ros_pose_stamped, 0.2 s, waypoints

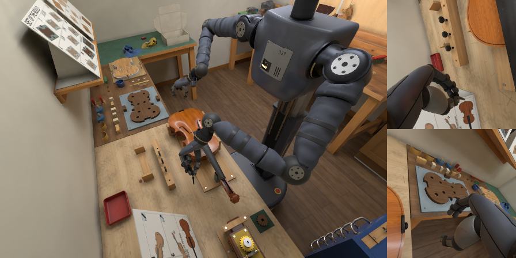R 388 -395 942, 13 -11 -99, 77 -62 17, 44, tips 15 17 125, 23 75 126, 7 76 125, -10 40 66, -22 39 60. L 551 113 955, 28 64 -71, -68 65 32, 3, tips 16 -36 124, 24 -55 125, 8 -53 125, -10 -43 56, -22 -42 51. Base. Camera 679 466 1610, -27 -63 -73, -89 44 -6
right_pose: {position: {x: 0.3879, y: -0.3953, z: 0.9425}, orientation: {x: 0.899, y: 0.429, z: 0.033, w: 0.078}}
right_gripper: {position: 0.0439}
right_thumb: {thumb_x: 0.0151, thumb_y: 0.0167, thumb_z: 0.1248}
right_index: {index_x: 0.0234, index_y: 0.0750, index_z: 0.1255}
right_middle: {middle_x: 0.0065, middle_y: 0.0763, middle_z: 0.1253}
right_ring: {ring_x: -0.0098, ring_y: 0.0402, ring_z: 0.0659}
right_little: {little_x: -0.0215, little_y: 0.0389, little_z: 0.0597}
left_pose: {position: {x: 0.5506, y: 0.1126, z: 0.9553}, orientation: {x: -0.310, y: 0.871, z: 0.276, w: 0.261}}
left_gripper: {position: 0.0026}
left_thumb: {thumb_x: 0.0160, thumb_y: -0.0363, thumb_z: 0.1239}
left_index: {index_x: 0.0235, index_y: -0.0551, index_z: 0.1250}
left_middle: {middle_x: 0.0078, middle_y: -0.0528, middle_z: 0.1254}
left_ring: {ring_x: -0.0101, ring_y: -0.0426, ring_z: 0.0556}
left_little: {little_x: -0.0220, little_y: -0.0420, little_z: 0.0507}
base: {forward: 0.0000, left: 0.0000, turn_left: 0.000}

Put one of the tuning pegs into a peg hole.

right_pose: {position: {x: 0.3878, y: -0.3951, z: 0.9427}, orientation: {x: 0.900, y: 0.429, z: 0.033, w: 0.079}}
right_gripper: {position: 0.0409}
right_thumb: {thumb_x: 0.0151, thumb_y: 0.0182, thumb_z: 0.1248}
right_index: {index_x: 0.0234, index_y: 0.0738, index_z: 0.1255}
right_middle: {middle_x: 0.0066, middle_y: 0.0747, middle_z: 0.1253}
right_ring: {ring_x: -0.0099, ring_y: 0.0403, ring_z: 0.0659}
right_little: {little_x: -0.0213, little_y: 0.0389, little_z: 0.0598}
left_pose: {position: {x: 0.5174, y: 0.1344, z: 0.9643}, orientation: {x: -0.166, y: 0.865, z: 0.348, w: 0.322}}
left_gripper: {position: 0.0006}
left_thumb: {thumb_x: 0.0182, thumb_y: -0.0571, thumb_z: 0.1154}
left_index: {index_x: 0.0218, index_y: -0.0459, index_z: 0.1216}
left_middle: {middle_x: 0.0049, middle_y: -0.0408, middle_z: 0.1184}
left_ring: {ring_x: -0.0101, ring_y: -0.0432, ring_z: 0.0556}
left_little: {little_x: -0.0213, little_y: -0.0411, little_z: 0.0513}
